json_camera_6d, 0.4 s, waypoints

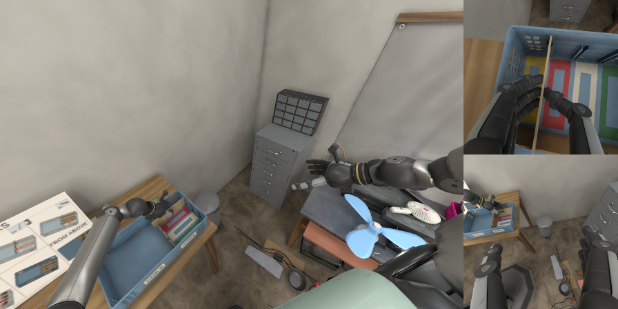R 257 77 548, -59 15 79, 70 -39 59, 126, tips 0 -75 145, 23 74 147, 0 74 147, -23 74 147. L -330 294 822, 22 36 91, 81 45 -38, 0, tips 0 11 143, 23 -3 145, 0 -4 145, -23 -4 145. Base. Camera 816, 0 -77 -64
{"right": {"position": [0.257, 0.077, 0.548], "rotation": [-0.400, -0.908, -0.124, 0.703, -0.391, 0.594], "gripper": 0.126, "thumb": [0.000, -0.075, 0.145], "index": [0.023, 0.074, 0.147], "middle": [0.000, 0.074, 0.147], "ring": [-0.023, 0.074, 0.147]}, "left": {"position": [-0.330, 0.294, 0.822], "rotation": [0.547, -0.815, 0.193, 0.808, 0.453, -0.376], "gripper": 0.000, "thumb": [0.000, 0.011, 0.143], "index": [0.023, -0.003, 0.145], "middle": [0.000, -0.004, 0.145], "ring": [-0.023, -0.004, 0.145]}, "base": [0.000, 0.000, 0.000]}

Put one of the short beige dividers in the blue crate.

{"right": {"position": [0.257, 0.077, 0.548], "rotation": [-0.401, -0.908, -0.125, 0.703, -0.392, 0.593], "gripper": 0.126, "thumb": [0.000, -0.075, 0.145], "index": [0.023, 0.074, 0.147], "middle": [0.000, 0.074, 0.147], "ring": [-0.023, 0.074, 0.147]}, "left": {"position": [-0.330, 0.300, 0.828], "rotation": [0.547, -0.814, 0.198, 0.808, 0.451, -0.379], "gripper": 0.000, "thumb": [0.000, -0.007, 0.134], "index": [0.023, 0.011, 0.138], "middle": [0.000, 0.007, 0.140], "ring": [-0.023, 0.007, 0.140]}, "base": [0.000, 0.000, 0.000]}
